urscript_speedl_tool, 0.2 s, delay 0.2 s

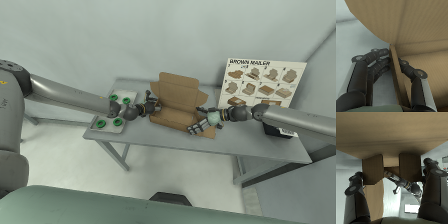R 141 576 412, -81 54 24, -29 0 -96, 126, tips 0 -78 144, 23 77 145, 0 79 143, -23 79 144. L -67 582 524, 45 55 70, 85 -1 -53, 6, tips 0 14 145, 23 -16 144, 0 -10 147, -23 -11 145. Base. Camera 619, 0 78 62, 100 0 0

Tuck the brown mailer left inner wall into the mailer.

speedl(in_tool([0.000, 0.000, 0.000, 0.00, 0.00, 0.00]), a=5) # right
rq_move(0) # right
set_thumb([0.000, -0.004, -0.005]) # right
set_index([0.000, 0.000, 0.000]) # right
set_middle([0.000, 0.000, 0.000]) # right
set_ring([0.000, 0.000, 0.000]) # right
speedl(in_tool([0.004, 0.001, -0.002, 0.00, -0.02, 0.02]), a=5) # left
rq_move(255) # left
set_thumb([0.000, 0.000, 0.000]) # left
set_index([0.000, 0.000, 0.000]) # left
set_middle([0.000, 0.027, -0.011]) # left
set_ring([0.000, 0.000, 0.000]) # left
set_base([0.000, 0.000, 0.00])
